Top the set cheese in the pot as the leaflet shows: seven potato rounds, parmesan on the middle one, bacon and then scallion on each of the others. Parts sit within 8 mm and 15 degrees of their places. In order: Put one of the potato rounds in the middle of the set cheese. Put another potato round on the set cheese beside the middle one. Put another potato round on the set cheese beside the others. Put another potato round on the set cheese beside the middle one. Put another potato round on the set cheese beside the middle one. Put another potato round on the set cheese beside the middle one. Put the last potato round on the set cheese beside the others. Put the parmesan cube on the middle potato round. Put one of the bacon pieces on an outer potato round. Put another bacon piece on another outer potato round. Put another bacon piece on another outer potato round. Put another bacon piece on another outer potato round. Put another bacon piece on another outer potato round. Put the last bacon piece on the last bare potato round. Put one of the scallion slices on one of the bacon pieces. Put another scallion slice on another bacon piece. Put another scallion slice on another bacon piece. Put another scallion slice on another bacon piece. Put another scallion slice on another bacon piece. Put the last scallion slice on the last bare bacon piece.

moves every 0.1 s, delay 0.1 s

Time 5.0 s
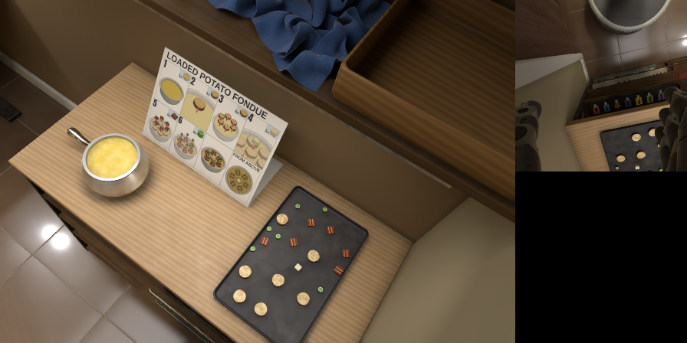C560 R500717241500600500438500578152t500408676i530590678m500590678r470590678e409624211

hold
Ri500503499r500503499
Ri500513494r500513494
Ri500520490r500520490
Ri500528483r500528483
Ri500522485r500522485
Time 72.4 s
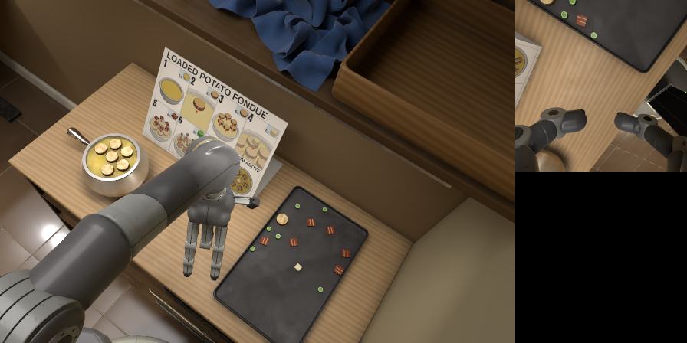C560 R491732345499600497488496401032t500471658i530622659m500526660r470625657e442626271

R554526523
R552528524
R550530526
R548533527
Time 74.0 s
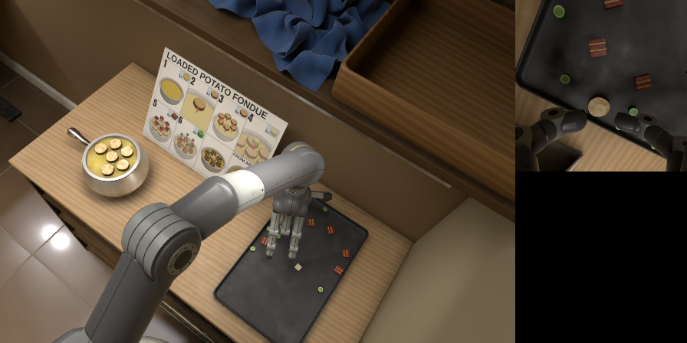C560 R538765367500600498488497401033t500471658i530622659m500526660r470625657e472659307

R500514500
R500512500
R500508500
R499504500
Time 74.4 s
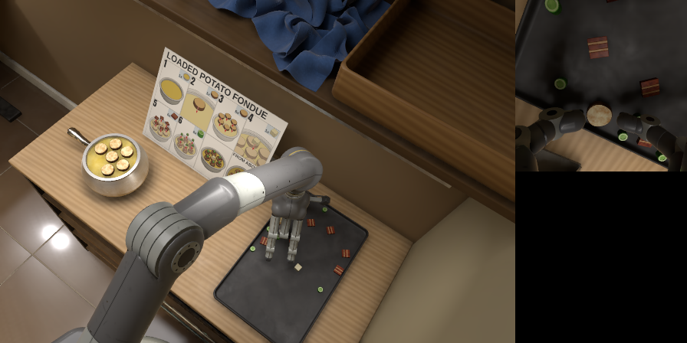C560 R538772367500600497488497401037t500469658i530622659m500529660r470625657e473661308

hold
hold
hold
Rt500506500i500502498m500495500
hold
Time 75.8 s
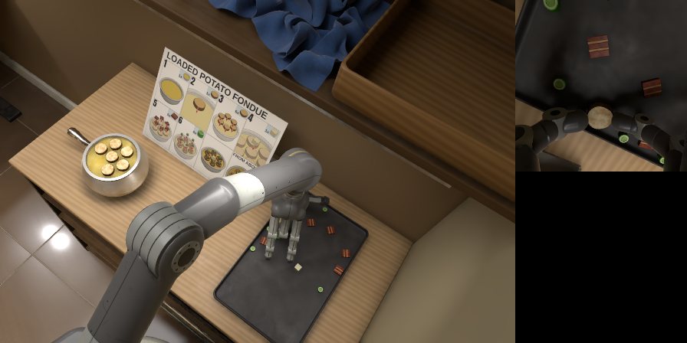C560 R538772367500600498488498401027t500473658i530616664m500523660r470618663e472661308

R493474488500491500500i500496503m500495498r500492505
R487469481500482500500t500503498i500493504r500492505
R477466475500472500500i500494504r500493504
R469467472500466500500i500497501r500493504
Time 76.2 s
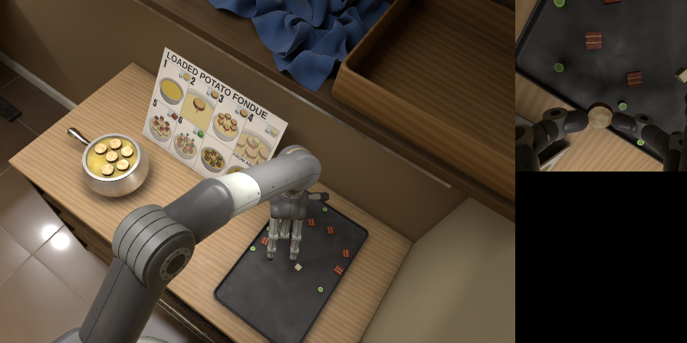C560 R535761363500600498502498400026t500473658i530610669m500523660r470608670e469652302

R460469477499464500500i500497502
R453473484499464501500
R449479494499463501500i500496502r500498501
R447482501499463501500i500498501
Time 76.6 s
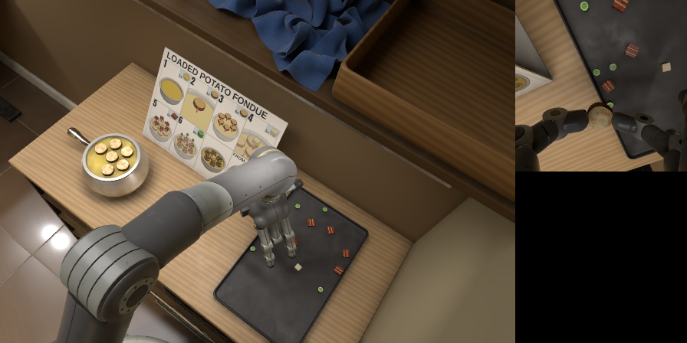C560 R517748353502600499554498416026t500473658i530605672m500523660r470601673e458636286

R446485509499464501500
R446488515499464501500i500498501
R448491519499464501500
R448492522499464501500
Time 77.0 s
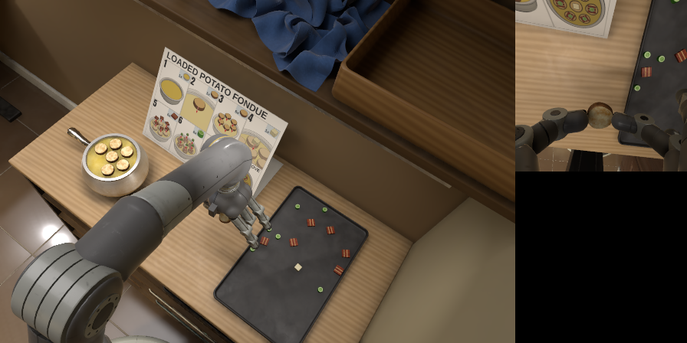C560 R497741355502600500587498451026t500473658i530603673m500523660r470600674e450630278

R449493524499464501500
R450494525500464501500
R450496526500464501500
R450497526500464501500
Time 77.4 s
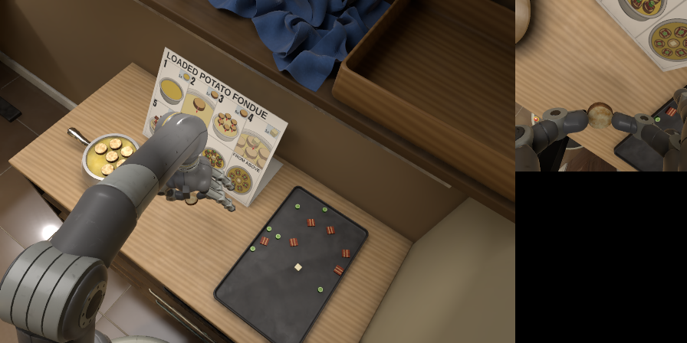C560 R474738366502600500600498506026t500473658i530601674m500523660r470600674e445630279

R449497526500464501500
R450498525500465501500
R450499525500464501500
R450501524500464500500
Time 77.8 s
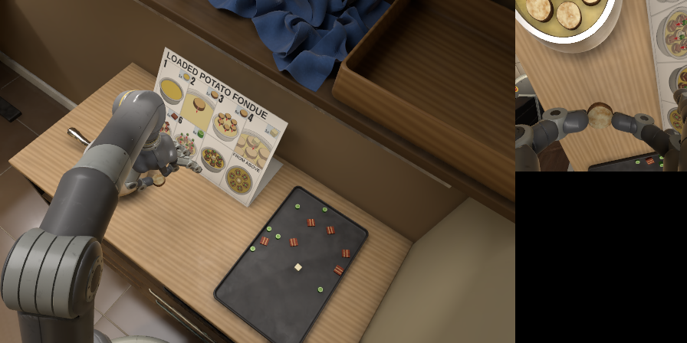C560 R452736378501600500581499559026t500473658i530601674m500523660r470600674e443633286

R449502523500464500500
R447503521500464501500
R448505520500464501500
R450507517500464501500
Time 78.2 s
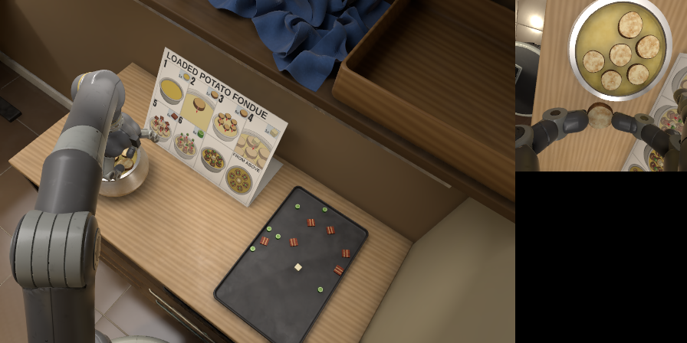C560 R426737390501600500530500595026t500473658i530601674m500523660r470600674e440639296

R455510513501464501500
R464513509501466500500
R478513505500472500500
R489512503500480500500
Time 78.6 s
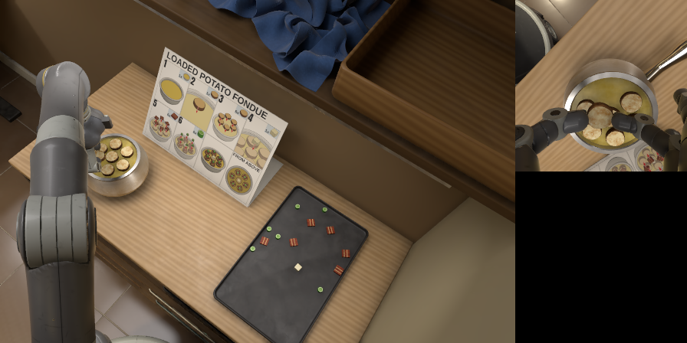C560 R406742396500600500475500597026t500473658i530601674m500523660r470600674e435646306

R497507501501490501500
hold
hold
hold
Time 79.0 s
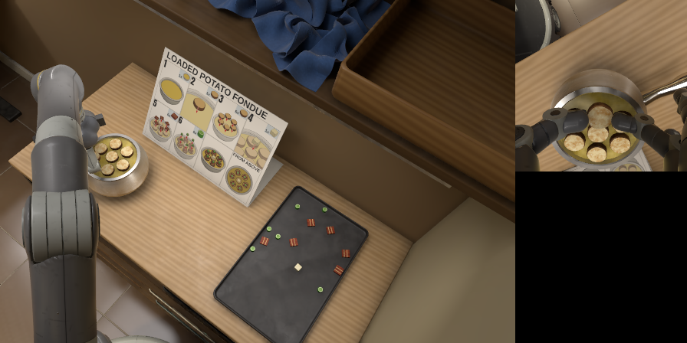C560 R403745397500600500457500590026t500473658i530601674m500523660r470600674e435648308

R501505500
R501510500
R501512500
R501511500
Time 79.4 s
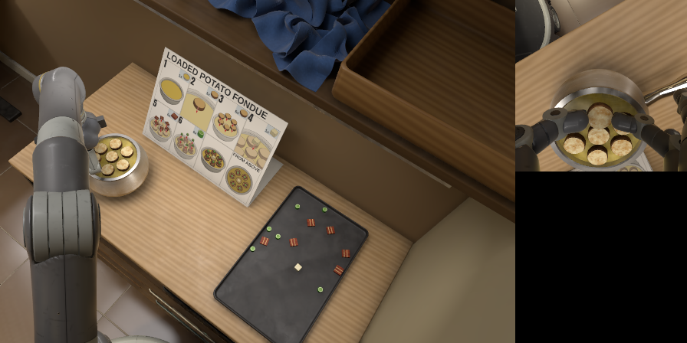C560 R404747397500600500458500591026t500473658i530601674m500523660r470600674e436648308

R501508500
R500504500
R500501500
hold
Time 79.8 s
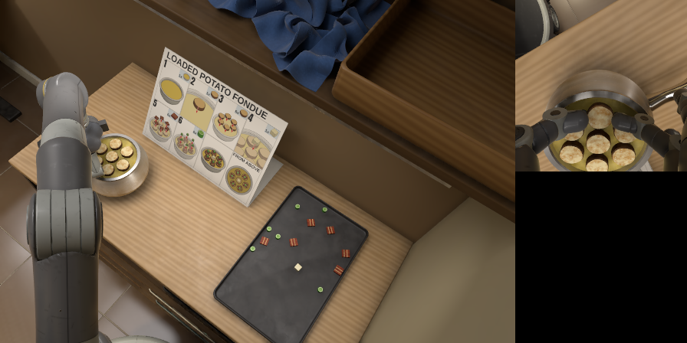C560 R404751397500600500458500591026t500473658i530601674m500523660r470600674e436649309

hold
Rt500502500m500497499
Rt500501500m500499500
Rt500498500m500502500
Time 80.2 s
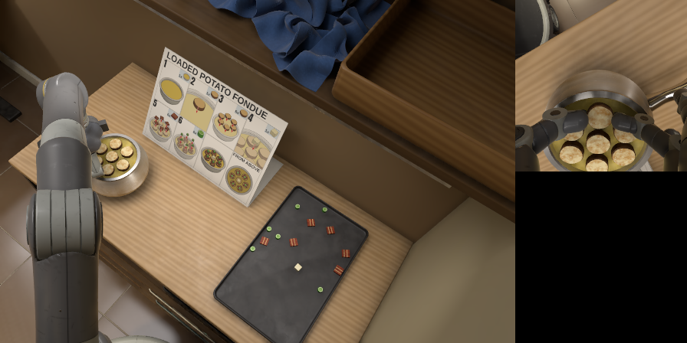C560 R404751397500600500458500591026t500473658i530601674m500522660r470600674e436649309

Rt500497500m500503500
Rm500503500
Rt500499500i500510494m500503500r500510494
Ri500512493r500512493
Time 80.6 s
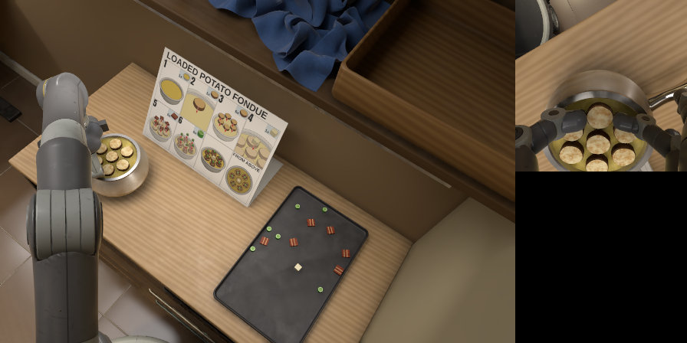C560 R404751397500600500458500591031t500471658i530601674m500525660r470600674e436649309

Ri500513491r500514492
R501495499t500501500i500512491r500512491
R503486497i500511492r500510492
R511478491500502500500i500509493r500505496
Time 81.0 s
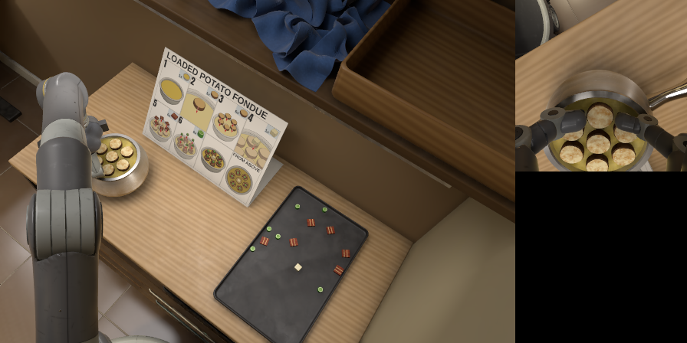C560 R404750397500600500458500591033t500471658i530615665m500527660r470617664e436649309

R524475483500505500500i500505496r500509492
R537478476500508500500
R546485471499511500500i500502498r500505496
R551492469499512500500i500501499r500504496
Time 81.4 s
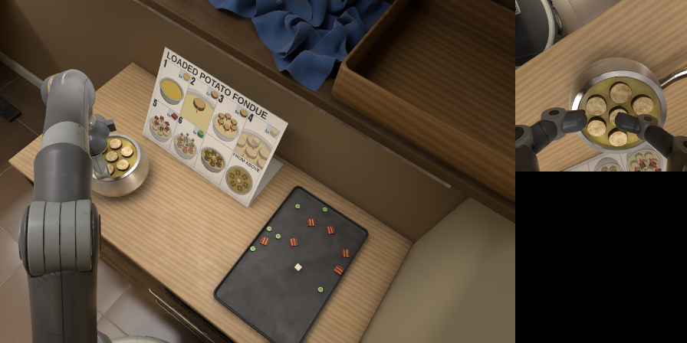C560 R414740390500600501464499593032t500471658i530624658m500527660r470621660e440641299

R554497469499512500500r500503497
R555500469499513500500r500501499
R555502471499513500500
R555504472499513500500
